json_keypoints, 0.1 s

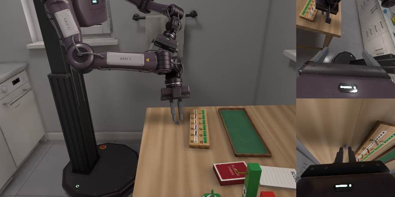R 524 -257 23, 16 -45 -88, 94 34 0, 15. L 402 41 173, -24 -75 -62, -91 -5 40, 110. Camera 619 -1031 489, -23 87 -44, 97 23 -6
{"right": {"points": [504.8, -203.9, 128.9, 507.7, -263.4, 23.3, 540.8, -251.6, 23.4]}, "left": {"points": [429.9, 131.0, 247.9, 342.1, 38.4, 199.5, 460.9, 44.6, 146.9]}}

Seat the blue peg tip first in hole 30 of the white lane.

{"right": {"points": [496.2, -178.9, 112.3, 506.5, -259.5, 22.2, 539.6, -247.7, 22.3]}, "left": {"points": [430.6, 130.9, 247.6, 342.9, 38.4, 199.1, 461.6, 44.5, 146.7]}}
